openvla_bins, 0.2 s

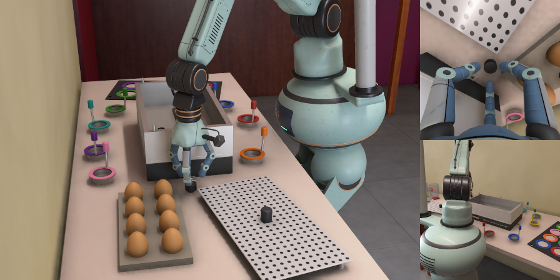R -48 85 1299, 1 91 41, -92 17 -34, 41, tips 0 -28 146, 25 14 147, -24 14 147. Base. Camera 655, -1 -91 -41

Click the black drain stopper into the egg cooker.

128 139 133 128 128 128 73 128 128 128 128 128 128 128 128 128 128 128 128
